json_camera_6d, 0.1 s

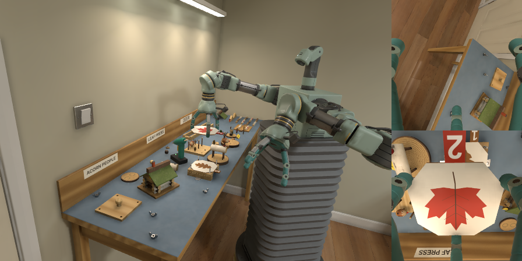R 50 -5 1214, -5 95 32, -81 15 -57, 127, tips 0 -72 148, 61 36 148, -63 36 147. L 200 120 775, -50 85 -14, -57 -45 -69, 142, tips 0 82 147, 71 -41 147, -71 -41 147. Base. Camera 597, 5 -95 -31
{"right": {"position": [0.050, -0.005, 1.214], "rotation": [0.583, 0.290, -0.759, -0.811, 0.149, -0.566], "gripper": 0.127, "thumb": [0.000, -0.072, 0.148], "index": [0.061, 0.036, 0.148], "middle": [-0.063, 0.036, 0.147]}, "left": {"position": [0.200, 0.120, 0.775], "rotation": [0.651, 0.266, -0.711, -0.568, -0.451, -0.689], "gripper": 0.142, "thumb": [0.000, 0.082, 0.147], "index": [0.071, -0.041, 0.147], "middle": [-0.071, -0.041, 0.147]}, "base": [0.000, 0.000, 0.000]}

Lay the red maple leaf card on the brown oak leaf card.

{"right": {"position": [0.052, 0.053, 1.198], "rotation": [0.591, 0.285, -0.755, -0.805, 0.146, -0.575], "gripper": 0.112, "thumb": [0.000, -0.063, 0.149], "index": [0.047, 0.030, 0.150], "middle": [-0.047, 0.027, 0.150]}, "left": {"position": [0.200, 0.120, 0.775], "rotation": [0.651, 0.265, -0.711, -0.568, -0.451, -0.688], "gripper": 0.142, "thumb": [0.000, 0.082, 0.147], "index": [0.071, -0.041, 0.147], "middle": [-0.071, -0.041, 0.147]}, "base": [0.000, 0.000, 0.000]}
